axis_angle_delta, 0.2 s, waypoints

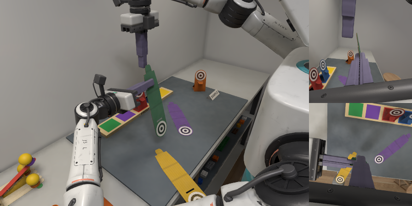R 556 -39 1158, -1 0 -100, 0 -100 0, 0. L 519 -31 1098, 0 -100 0, -97 0 26, 0. Base. Camera 102 443 1412, 54 -65 -53, -77 -64 -1

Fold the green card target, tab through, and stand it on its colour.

right position: -1.6 0.0 -0.2; rotation: 0.68 -0.72 -0.08 0.2
left position: 0.0 0.0 0.0; rotation: 0.09 1.00 -0.01 0.3
base: 0.0 0.0 0.0
